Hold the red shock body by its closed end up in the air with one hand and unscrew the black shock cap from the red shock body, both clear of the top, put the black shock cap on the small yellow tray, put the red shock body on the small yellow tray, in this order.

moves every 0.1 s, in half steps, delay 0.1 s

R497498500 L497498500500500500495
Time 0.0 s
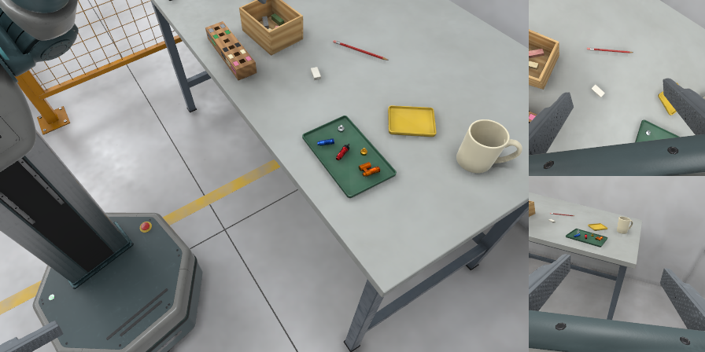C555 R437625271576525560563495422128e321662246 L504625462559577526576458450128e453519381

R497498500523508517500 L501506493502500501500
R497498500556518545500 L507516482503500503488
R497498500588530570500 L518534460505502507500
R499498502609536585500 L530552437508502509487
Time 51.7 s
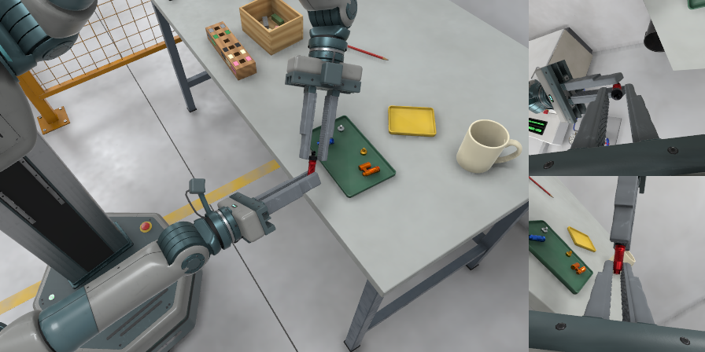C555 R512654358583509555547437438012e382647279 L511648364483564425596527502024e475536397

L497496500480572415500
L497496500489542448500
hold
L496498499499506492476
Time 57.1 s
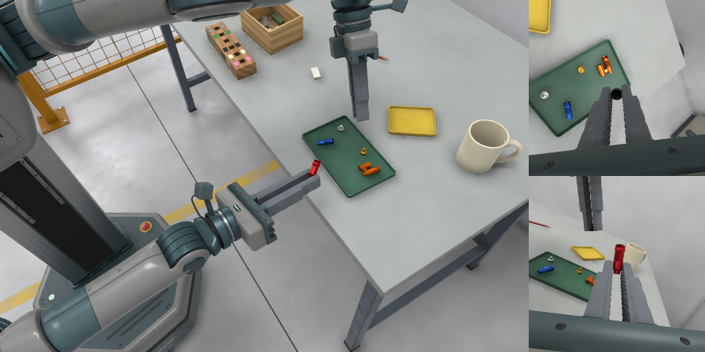C555 R512654358583509555556484418012e381651281 L540657396514590458513456411015e479560367

R494498500624514579500 L585548585541496461500e515570479
R494498500624514579500 L583552584541498461500e514576478
R496496502623514581500 L582562583541498464500e514588478
R496498499618512577500 L577570579541496464500
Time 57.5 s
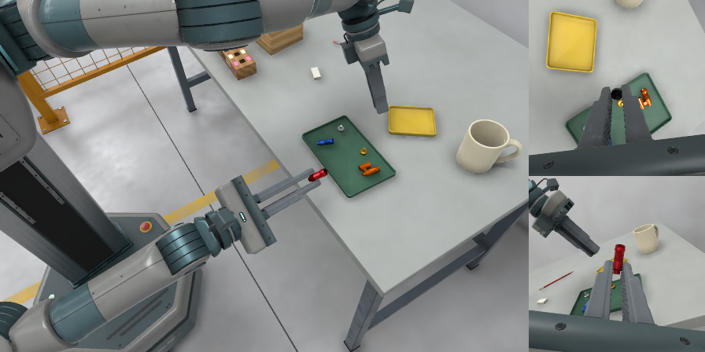C555 R512654358583509555540559430012e378662291 L553664409532592477507474404015e481569365

R497498500588510557500 L569574570536496467500
R497500497552506534500 L559570561532496469500
L542554546525498477500
L528540535518498482500
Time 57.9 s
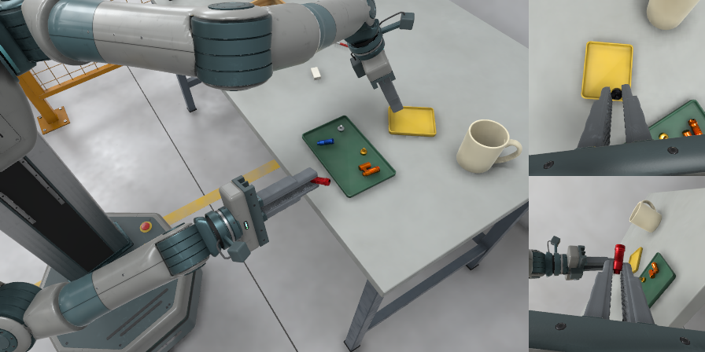C555 R512654358583508555510595470012e376670301 L565675420547588495506492400015e483583362

L514522520
R496496502
hold
hold
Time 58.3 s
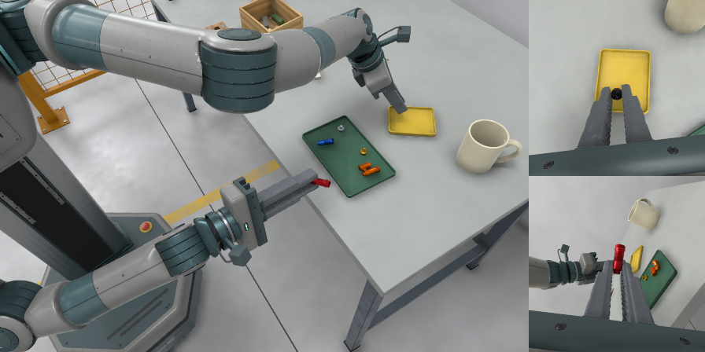C555 R512654358583509555508596473012e376670301 L569680424554584503506499400015e483590361

L497498500
hold
L497500500
L497508500
L497520500
L497534500
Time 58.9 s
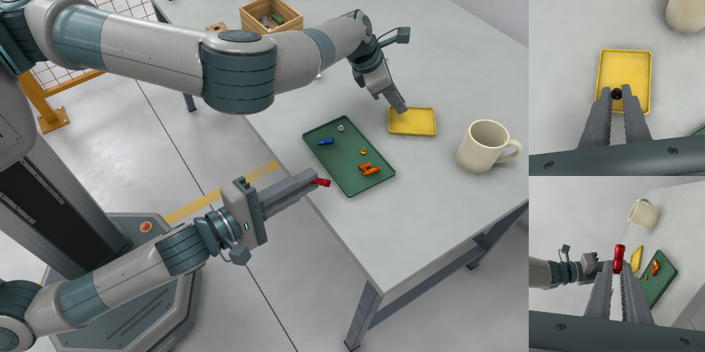C555 R512654358583509555508596473012e376670302 L569681424554584503506499400015e483591361

L496542502
L496538502
L497530500500500500510
L496516499500500500509
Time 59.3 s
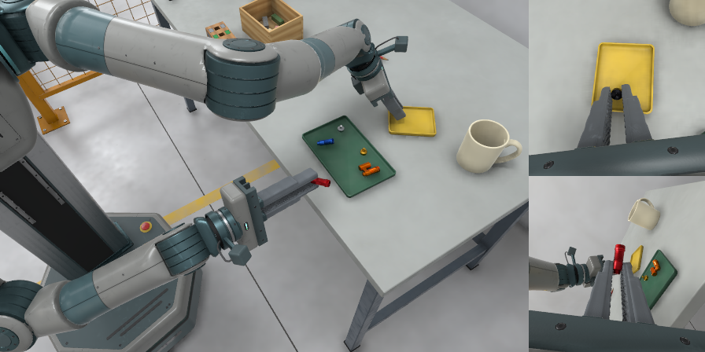C555 R512654358583509555508596473012e376670302 L569687425554584503506499400015e484595362

hold
hold
L497498500
hold
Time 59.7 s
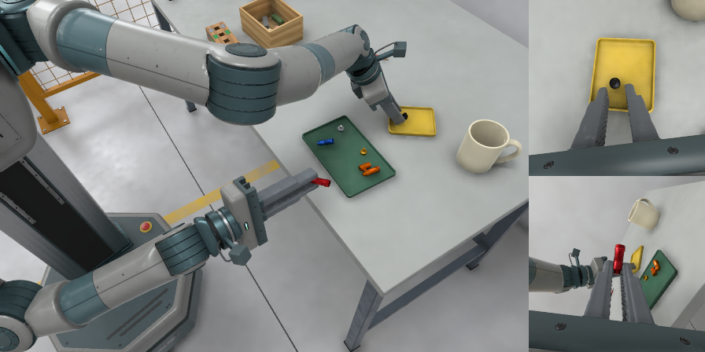C555 R512654358583509555508596473012e376670302 L569689425554584503506500400024e484597362

hold
hold
L496482499
L494462500
L491428498
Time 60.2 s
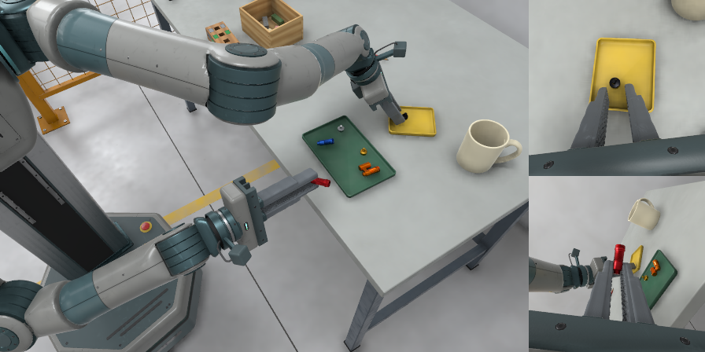C555 R512654358583509555508596473012e376670302 L569689425554584503506500400024e484597362

L484400494500502500500
L470384474497506497500
L452380451495512496503
L439388424492518494500
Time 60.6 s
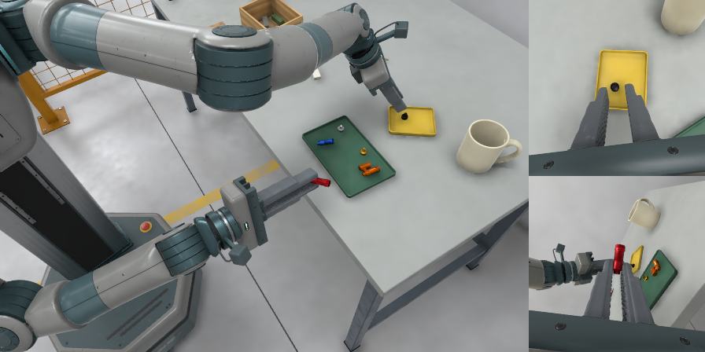C555 R512654358583509555508596473012e376670302 L567675423554584501505499400025e482588360

L429396408490522494500
L424406398488524492500
L419414392487526491500
L417420387487526491500
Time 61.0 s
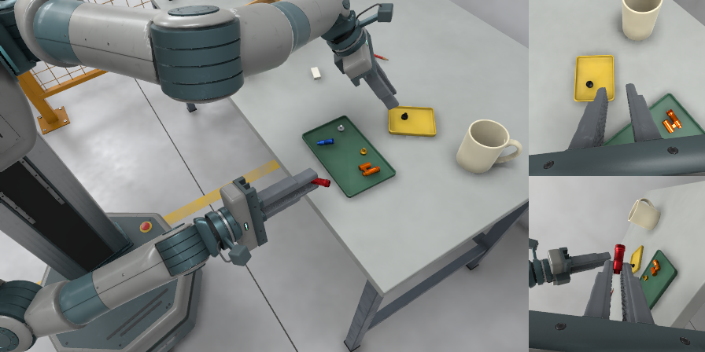C555 R512654358583509555508596473012e376670302 L557659409557582491493494400027e474574351

L415424383487526491503
L414428382487528491500
L411432379487528491500
L411442377485528493500
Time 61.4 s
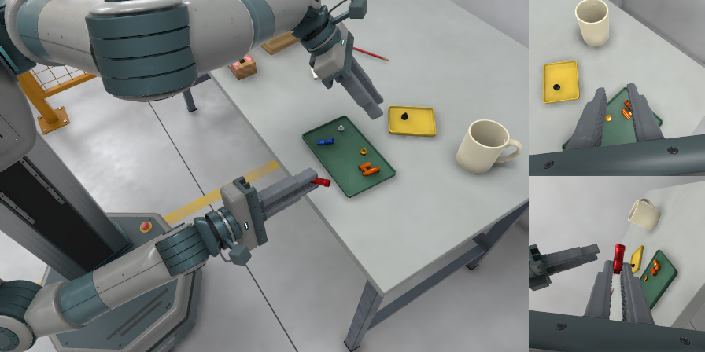C555 R512654358583509555508596473012e376670302 L544648392559577478480488403030e463564342

L410452374485528493500
L410474371485526493500
L412494372488524492500
L420510382490522494500
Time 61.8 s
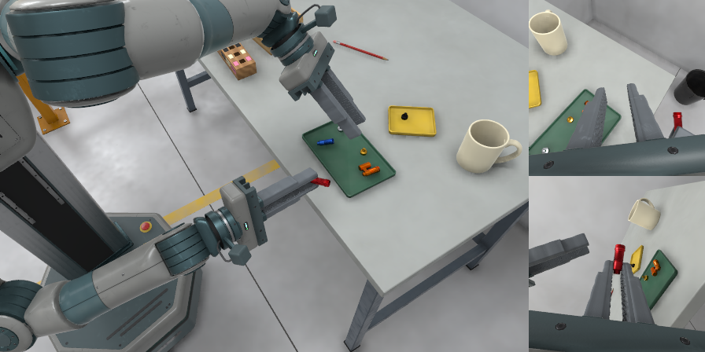C555 R512654358583509555508596473012e376670302 L531641373559573464466483408030e450557334

L429516395491518495500
L444516421493514496500
L460514445494510498500
L475508468
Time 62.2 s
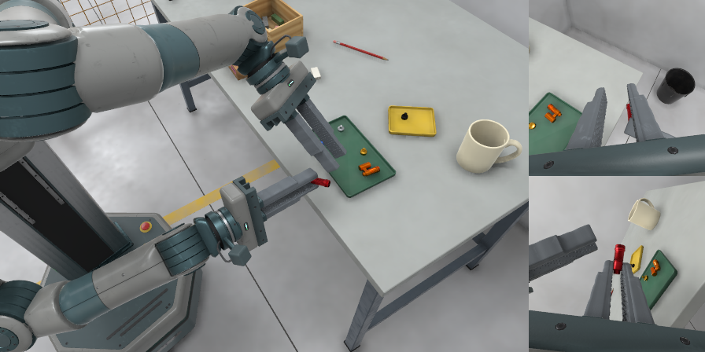C555 R512654358583509555508596473012e376670302 L521644357557569456457480412030e439559325

L486504486498504499500
L492500494
hold
hold
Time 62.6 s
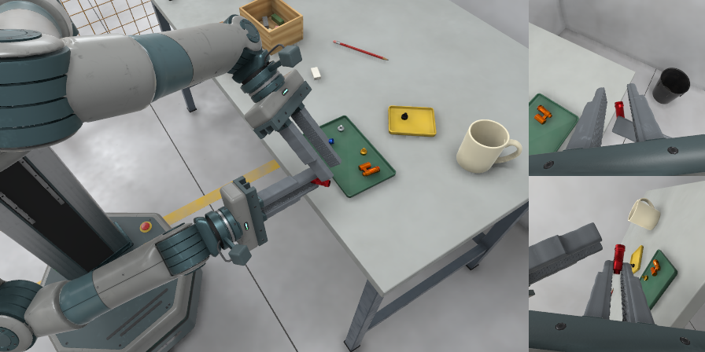C555 R512654358583509555508596473012e376670302 L519645354557568454455479413030e437560323

hold
L496506499500500500496
L497516497500502500494
L497530495
L499538492
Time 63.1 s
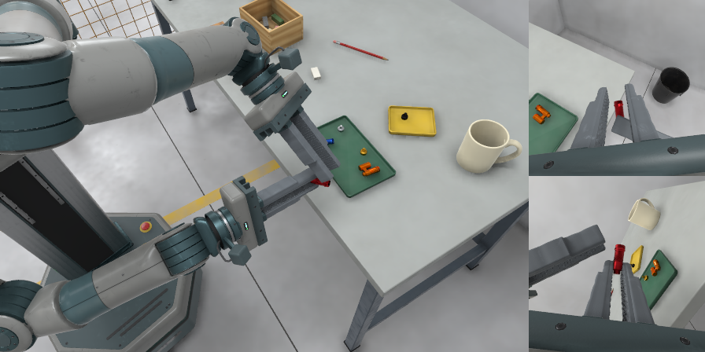C555 R512654358583509555508596473012e376670302 L519646354556569454454479413024e437561323

L499534492
L498526493
hold
hold
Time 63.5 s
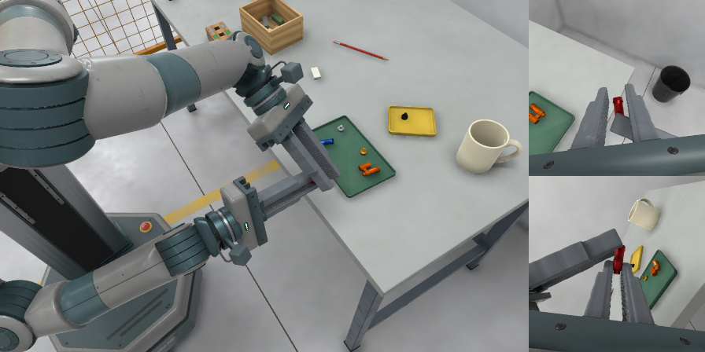C555 R512654358583509555508596473012e376670302 L519652352556569454454479414024e438565322

L497500500
L497500500500500500476
hold
L497498500
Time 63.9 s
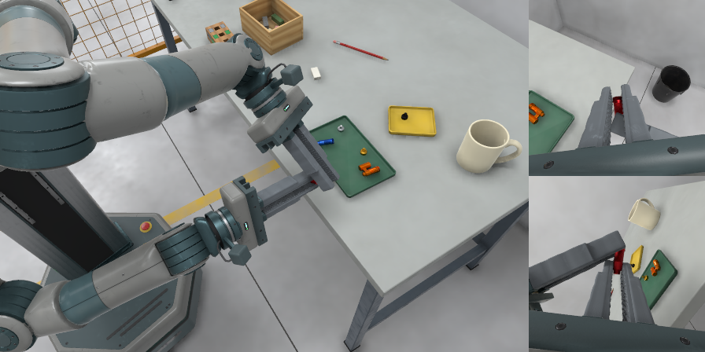C555 R512654358583509555508596473012e376670302 L519652352556569454454479414014e439566322

hold
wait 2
R497496500500500500510
R497496500500500500509
hold
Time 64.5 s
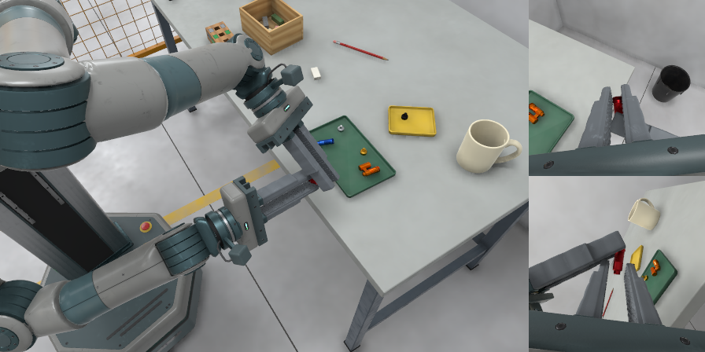C555 R512654358583509555508596473022e376670302 L519652352556569454454479414014e439566322

hold
R490496497 L503498505
R481496492 L515498513
R463494479500500500503 L535502530501498498500
R442492464 L560508553503492500500
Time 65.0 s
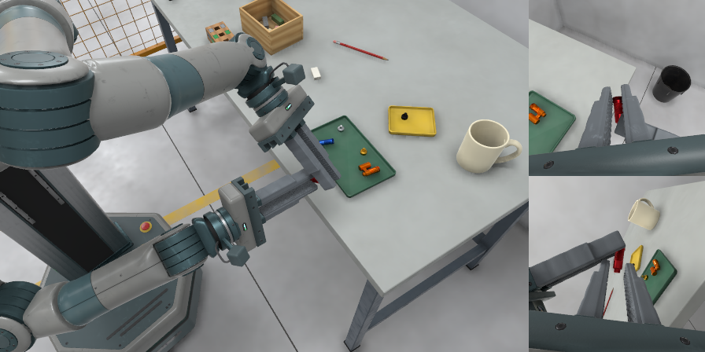C555 R511654358583509555508596473023e375670301 L521652353556569454454479414014e439566323

R421490451500500500521 L580512579506486502500
R404488440 L596516597509480505500
R402488440501500498518 L604516609512476505500
R406486444 L607518615513474503500
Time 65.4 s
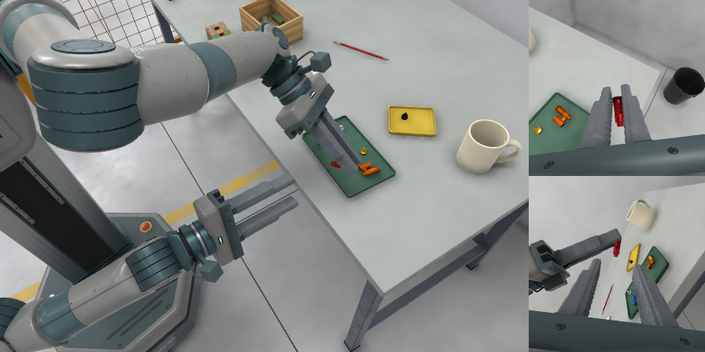C555 R500653350583509555507596472060e367675296 L533655365558571459460481410014e450568329

R423488455501500498507 L609518616513472503500
R442490466 L607520618513472503500
R461494478 L607520618513472503500
R478496489500498500500 L607524618513472503500
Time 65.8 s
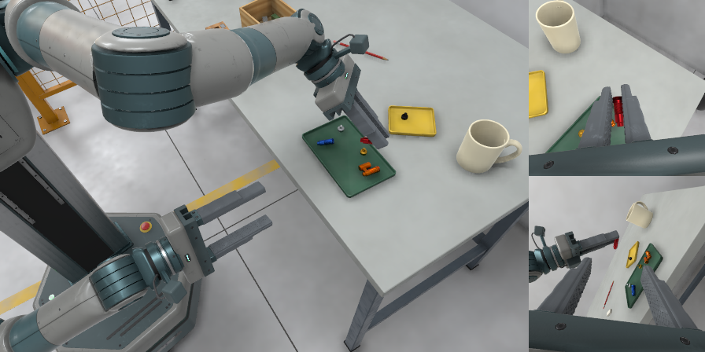C555 R489652343584509554508596473071e357680289 L550658382560575472474486405014e462571338

L606528616513472503500
L604536615513472503500
L601546613515472505500
L595560607513472503500
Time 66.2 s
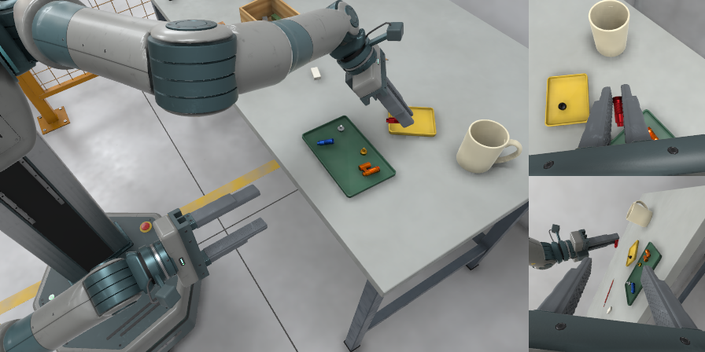C555 R487652342583509555508596473071e355681288 L566663400561578486488492401014e473577348

L586570597512474505500
L572574582510478503500
L558564565509482502500
L539550547506488500500
